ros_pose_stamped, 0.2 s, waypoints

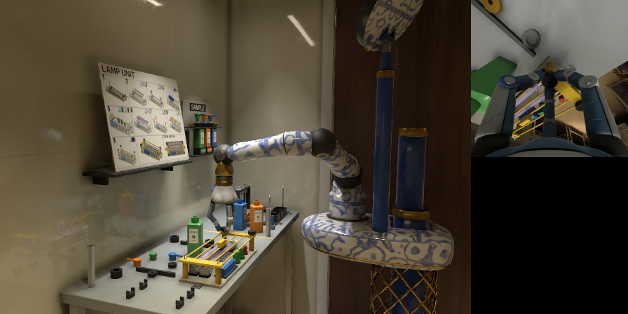R 446 345 78, 0 0 -100, -97 -26 0, 20, tips 0 -17 146, 15 9 146, -16 9 146. Base. Camera -34 1514 430, 35 -93 -8, -94 -35 0
pose: {position: {x: 0.4465, y: 0.3447, z: 0.0777}, orientation: {x: -0.793, y: 0.610, z: 0.003, w: 0.000}}
gripper: {position: 0.0199}
thumb: {thumb_x: 0.0000, thumb_y: -0.0175, thumb_z: 0.1460}
index: {index_x: 0.0153, index_y: 0.0091, index_z: 0.1460}
middle: {middle_x: -0.0162, middle_y: 0.0092, middle_z: 0.1458}
base: {forward: 0.0000, left: 0.0000, turn_left: 0.000}

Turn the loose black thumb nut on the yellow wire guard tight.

pose: {position: {x: 0.4455, y: 0.3453, z: 0.0764}, orientation: {x: -0.803, y: 0.596, z: 0.007, w: -0.001}}
gripper: {position: 0.0070}
thumb: {thumb_x: 0.0000, thumb_y: -0.0185, thumb_z: 0.1460}
index: {index_x: 0.0163, index_y: 0.0091, index_z: 0.1460}
middle: {middle_x: -0.0172, middle_y: 0.0092, middle_z: 0.1458}
base: {forward: 0.0001, left: 0.0001, turn_left: 0.000}
